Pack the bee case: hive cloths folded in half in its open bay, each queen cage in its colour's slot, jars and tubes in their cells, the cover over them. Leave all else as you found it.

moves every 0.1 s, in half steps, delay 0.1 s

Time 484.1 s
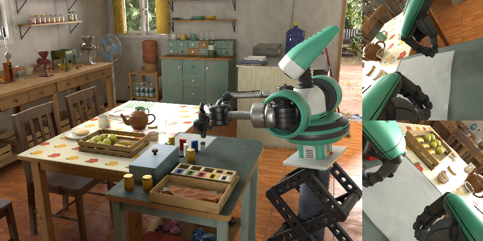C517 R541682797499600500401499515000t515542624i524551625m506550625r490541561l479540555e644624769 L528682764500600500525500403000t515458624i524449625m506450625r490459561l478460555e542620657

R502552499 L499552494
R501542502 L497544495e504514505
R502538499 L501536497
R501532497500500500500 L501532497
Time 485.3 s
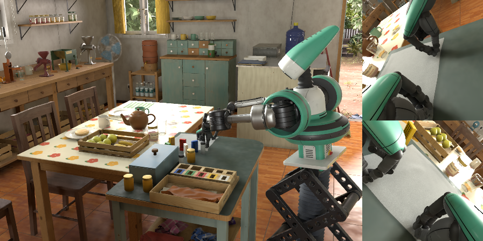C517 R548696794499600500401499515000t516545624i524550625m507549625r490541560l478540555e652628770 L534696760500600500525500403000t514454623i524450625m505450624r490458559l478459553e541625655

R546502484r500501497l500501498 L549506481t503482492r500499498l500499498
R548502484t501520491r500501498l500501498 L550506480m501509496r500499498
R549502483r500501498 L554506478e490494489
R551502482 L556506477e493494490
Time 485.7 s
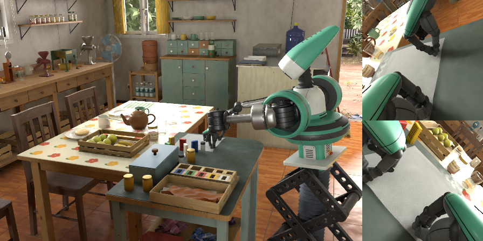C517 R558696791499600500401499515000t517545624i525550625m508549625r490542557l478541552e662627773 L543696757500600501525501403000t515455623i524450625m505451624r490457557l478458552e539624652

R555502480r500501499l500500499 L558506477m500509495e494498492
R557502479 L562506477e497502493
R557502479 L564506476e497504493
R559502480 L563506474l501500499e497502495
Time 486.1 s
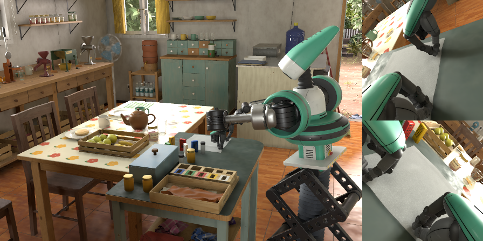C517 R569696786499600500401499515000t517545624i525550625m508549625r490543556l478541551e674626773 L555696753500600501525501403000t516455623i524450625m507451624r490457556l478458551e538623650

R561502479 L565506473t502481491i497510495
R563502478 L567506474498500501500
R562502477 L567506474
R562502477 L567506474
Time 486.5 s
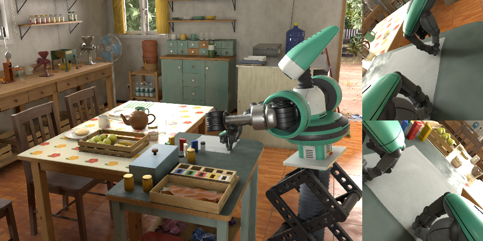C517 R581696782499600500401499515000t517545624i525550625m508549625r490543556l478541551e686623772 L567696748499600501525501403000t516455623i524450625m507451624r490457556l478458551e537625649

R563502478 L568506471
R563502478 L569504473
R563502478 L569504473e507506510
R563502478 L567504474e509506514
